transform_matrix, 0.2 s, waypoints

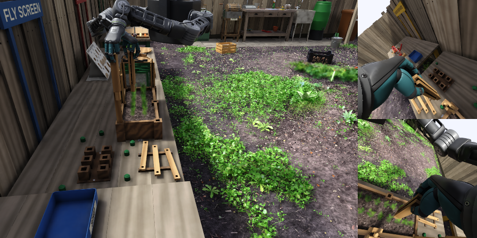R 487 16 1129, 4 1 -100, -40 92 -1, 22, tips 16 27 124, 23 64 125, 7 64 125, -10 43 55. L 724 102 1180, 0 0 -100, -94 -34 0, 22, tips 15 -27 124, 24 -63 125, 6 -64 124, -10 -42 56. Base. Camera 1583 885 1481, -78 -41 -47, -47 88 2
right matrix: -0.917 -0.396 0.040 0.487 -0.396 0.918 0.011 0.016 -0.041 -0.005 -0.999 1.129; gripper: 0.022; thumb: 0.016 0.027 0.124; index: 0.023 0.064 0.125; middle: 0.007 0.064 0.125; ring: -0.010 0.043 0.055
left matrix: 0.337 -0.942 0.003 0.724 -0.942 -0.337 -0.003 0.102 0.004 -0.002 -1.000 1.180; gripper: 0.022; thumb: 0.015 -0.027 0.124; index: 0.024 -0.063 0.125; middle: 0.006 -0.064 0.124; ring: -0.010 -0.042 0.056
base: 0.000 0.000 0.000

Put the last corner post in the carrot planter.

right matrix: -0.918 -0.396 0.041 0.487 -0.395 0.918 0.013 0.017 -0.043 -0.004 -0.999 1.129; gripper: 0.007; thumb: 0.018 0.055 0.114; index: 0.022 0.052 0.121; middle: 0.005 0.049 0.119
left matrix: 0.337 -0.942 0.002 0.723 -0.942 -0.337 -0.001 0.102 0.001 -0.001 -1.000 1.180; gripper: 0.007; thumb: 0.018 -0.054 0.114; index: 0.022 -0.049 0.120; middle: 0.005 -0.053 0.120
base: -0.039 -0.029 0.108
